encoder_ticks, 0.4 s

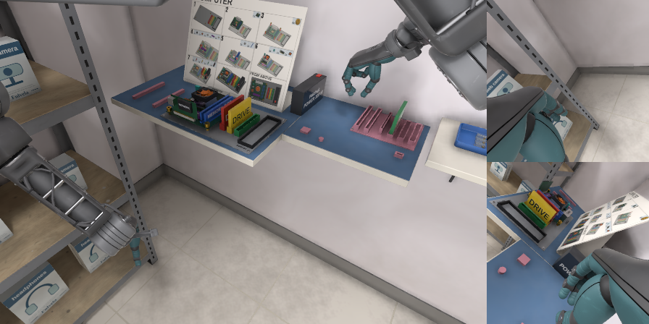R joints -18 49 13 94 85 -68 -82, 405 -464 998, 13 -6 -99, 41 91 0, 15, tips 15 32 124, 24 62 125, 6 62 126, -10 41 66. L joints -9 7 -83 45 -48 -63 145, 75 111 632, -1 0 -100, -88 -48 1, 96, tips 15 12 123, 21 -106 124, 4 -106 125, -13 -107 122. Torso joints 577. Camera -371 -267 1364, 76 11 -64, 15 -99 0
1848,2606,2196,3121,3017,1271,1117,15,15,32,124,24,62,125,6,62,126,-10,41,66,1948,2133,1109,2555,1507,1331,3696,96,15,12,123,21,-106,124,4,-106,125,-13,-107,122,577

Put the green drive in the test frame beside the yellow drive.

1941,2640,2200,2908,3080,1203,965,15,15,32,124,24,62,125,7,62,125,-10,41,65,1948,2133,1109,2555,1507,1331,3695,96,15,12,123,21,-106,124,4,-106,125,-13,-107,122,576
